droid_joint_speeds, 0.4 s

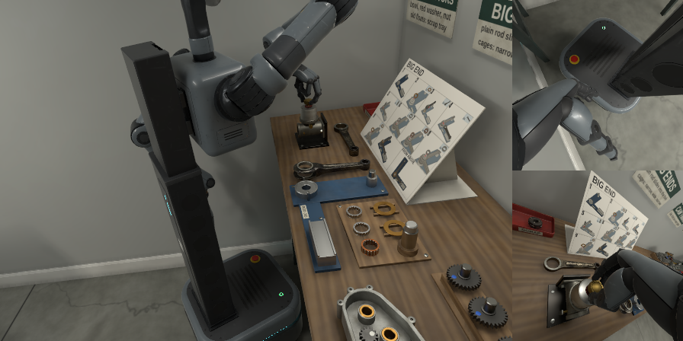R joints 124 37 -100 108 -77 98 -31, 391 -11 1024, 0 0 -100, 45 -89 0, 21, tips 16 28 123, 25 66 124, 6 65 124, -13 42 57. L joints -49 17 -18 89 29 -51 -26, -62 238 469, -75 -5 -66, -62 42 67, 96, tips 17 13 122, 29 -106 123, 6 -107 125, -18 -107 121. Torso joints 620. Base. Camera -265 -980 1501, 34 77 -54, 88 -46 -12

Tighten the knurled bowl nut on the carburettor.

[-0.19, -0.17, -0.22, -0.63, 0.92, 0.23, 1.39, 0.93, 0.000, 0.000, 0.000, 0.000, 0.000, 0.000, 0.000, 0.000, 0.000, 0.000, 0.000, 0.000, 0.00, 0.00, 0.00, 0.00, 0.00, 0.00, 0.00, 0.00, 0.000, 0.000, 0.000, 0.000, 0.000, 0.000, 0.000, 0.000, 0.000, 0.000, 0.000, 0.000, 0.001, 0.000, 0.000, -0.002]
